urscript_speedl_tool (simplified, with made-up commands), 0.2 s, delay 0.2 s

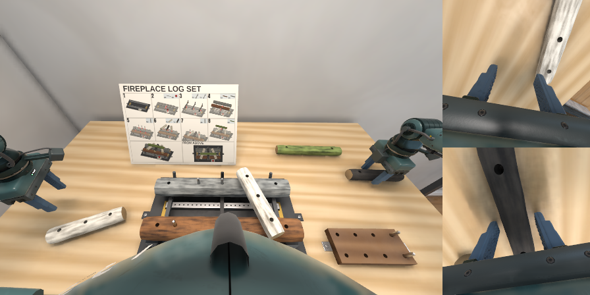R 547 500 350, 0 100 0, -5 0 -100, 56. L -464 425 222, 0 100 1, 27 1 -96, 58. Base. Head 2 46. Camera 526, 0 72 70, 100 0 0

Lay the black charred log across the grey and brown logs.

right: speedl(in_tool([-0.001, 0.000, -0.002, 0.00, 0.00, 0.00]), a=5)
right: rq_move(218)
left: speedl(in_tool([0.000, 0.000, 0.000, 0.00, 0.00, 0.00]), a=5)
left: rq_move(120)
set_base([0.000, 0.000, 0.00])
set_head([0.00, 0.00])
